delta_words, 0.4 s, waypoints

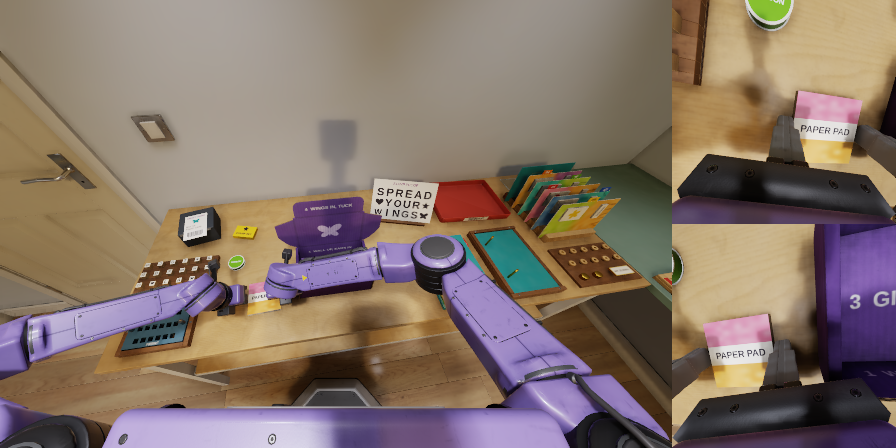R -161 683 288, -19 95 25, 97 13 23, 0. L -287 682 265, 8 95 31, 98 -13 15, 0. Base. Head 0 50. Camera 1500, 0 77 64, 100 0 0

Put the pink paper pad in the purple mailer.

R left 8 up 14 near 2 cw 1 L right 8 up 14 away 1 cw 1 B500500500 E500500
